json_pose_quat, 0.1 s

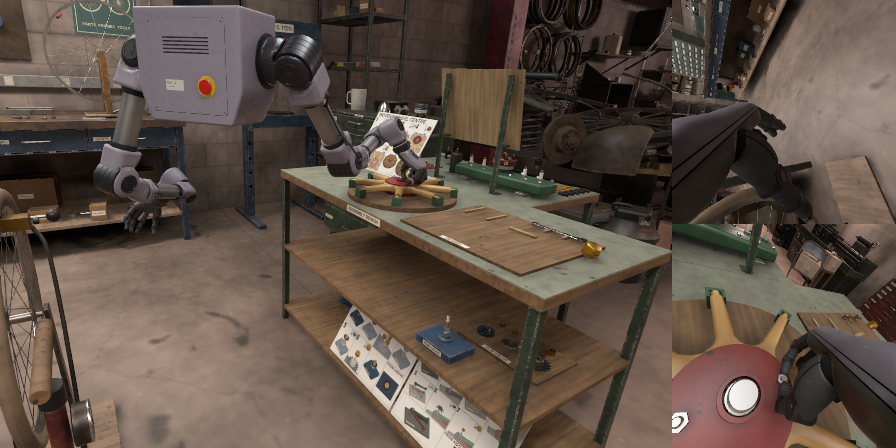R 586 -447 859, 10 10 -99, 4 -99 -10, 1, tips 14 35 108, 22 57 108, 5 44 63, -12 42 56, -27 39 52. L 188 446 667, -52 1 -85, -22 -97 12, 96, tips 15 12 123, 26 -105 124, 5 -106 125, -16 -106 122, -40 -102 103. Base. Camera -956 -664 1232, 90 29 -33, 33 -94 4
{"right": {"position": [0.586, -0.447, 0.859], "rotation": [0.050, -0.997, -0.019, -0.052], "gripper": 0.001, "thumb": [0.014, 0.035, 0.108], "index": [0.022, 0.057, 0.108], "middle": [0.005, 0.044, 0.063], "ring": [-0.012, 0.042, 0.056], "little": [-0.027, 0.039, 0.052]}, "left": {"position": [0.188, 0.446, 0.667], "rotation": [0.029, 0.954, -0.124, -0.271], "gripper": 0.096, "thumb": [0.015, 0.012, 0.123], "index": [0.026, -0.105, 0.124], "middle": [0.005, -0.106, 0.125], "ring": [-0.016, -0.106, 0.122], "little": [-0.040, -0.102, 0.103]}, "base": [0.000, 0.000, 0.000]}

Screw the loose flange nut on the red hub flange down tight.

{"right": {"position": [0.586, -0.444, 0.860], "rotation": [0.052, -0.989, 0.132, -0.037], "gripper": 0.000, "thumb": [0.015, 0.037, 0.107], "index": [0.022, 0.055, 0.108], "ring": [-0.012, 0.043, 0.056]}, "left": {"position": [0.188, 0.445, 0.667], "rotation": [0.030, 0.954, -0.124, -0.271]}}
